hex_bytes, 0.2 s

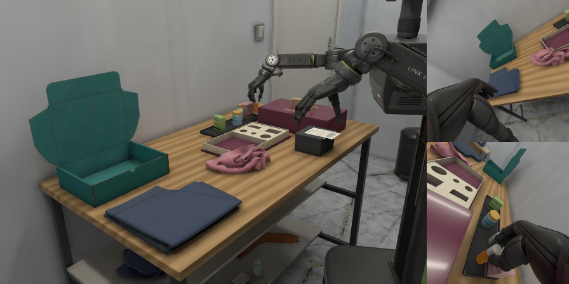R 198 476 1775, 0 100 0, -90 0 -44, 14, tips 13 27 104, 20 53 105, 5 53 105, -8 34 50, -18 33 45. L 253 288 870, 0 100 0, 98 0 -20, 81, tips 13 10 103, 18 -89 104, 3 -90 105, -11 -90 102, -24 -88 86. Base. Camera 1376, -1 36 93, 100 3 0

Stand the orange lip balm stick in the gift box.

858841620800800800FFF8008008008008008008008008008017FF7F37FE8077F3800800800800800800000800800800800800800800800800800800800800800800800800800
